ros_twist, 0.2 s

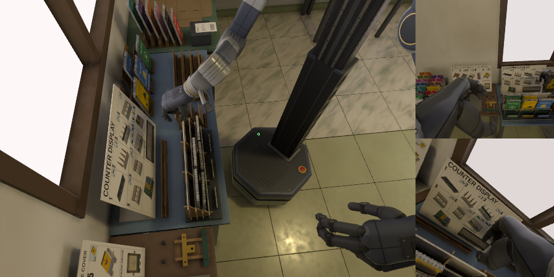R 528 -199 1052, 6 -5 -100, 78 -62 8, 10, tips 15 29 124, 15 65 126, 6 44 74, -10 40 65, -21 39 59. L 531 307 1286, -13 -55 -83, -93 35 -9, 57, tips 15 -11 124, 24 -82 125, 6 -83 125, -10 -40 66, -22 -39 60. Base. Camera 768 221 1750, -33 -36 -87, -72 69 -1

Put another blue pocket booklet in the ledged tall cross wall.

right_twist: {linear: {x: -0.043, y: -0.241, z: -0.014}, angular: {x: 0.05, y: 0.07, z: 0.00}}
right_gripper: {position: 0.010}
right_thumb: {thumb_x: 0.000, thumb_y: 0.000, thumb_z: 0.000}
right_index: {index_x: 0.000, index_y: 0.000, index_z: 0.000}
right_middle: {middle_x: 0.000, middle_y: 0.000, middle_z: 0.000}
right_ring: {ring_x: 0.000, ring_y: 0.000, ring_z: 0.000}
right_little: {little_x: 0.000, little_y: 0.000, little_z: 0.000}
left_twist: {linear: {x: -0.001, y: -0.002, z: 0.001}, angular: {x: 0.00, y: 0.00, z: 0.00}}
left_gripper: {position: 0.057}
left_thumb: {thumb_x: 0.000, thumb_y: 0.000, thumb_z: 0.000}
left_index: {index_x: 0.000, index_y: 0.000, index_z: 0.000}
left_middle: {middle_x: 0.000, middle_y: 0.000, middle_z: 0.000}
left_ring: {ring_x: 0.000, ring_y: 0.000, ring_z: 0.000}
left_little: {little_x: 0.000, little_y: 0.000, little_z: 0.000}
cmd_vel: {linear: {x: 0.000, y: 0.000}, angular: {z: 0.00}}
